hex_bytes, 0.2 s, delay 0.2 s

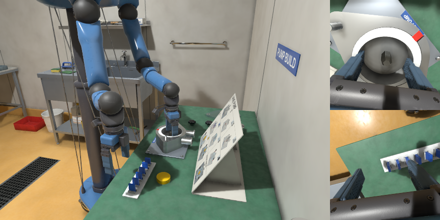R -174 463 648, 0 100 0, 37 0 93, 94. L 26 531 993, 0 100 0, -30 0 95, 85. Base. Camera 596, -1 38 92, 100 2 0

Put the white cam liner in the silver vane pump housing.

8008008008008008000007FC7FC800800800800315800800800
